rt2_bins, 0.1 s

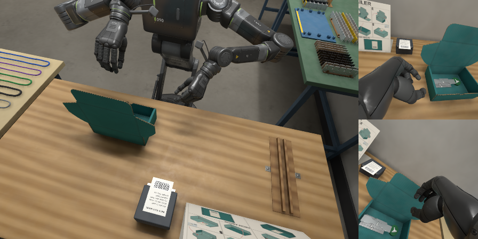R 530 -36 327, 30 -1 -95, 95 0 30, 21, tips 15 29 124, 21 65 125, 4 65 125, -12 65 121, -27 68 109. L 469 160 188, 15 -71 -68, -98 -20 0, 12, tips 15 -28 124, 15 -66 126, 6 -43 74, -10 -40 66, -21 -39 60. Base. Camera 974 277 762, -56 -11 -82, -26 96 5

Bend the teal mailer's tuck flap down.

0 139 129 128 128 131 129 199 128 128 128 128 128 128 128 128 128 128 128 128 128 128 128 145 130 126 118 127 126 224 128 128 128 128 128 128 128 128 128 128 128 128 128 128 128 128 128 128
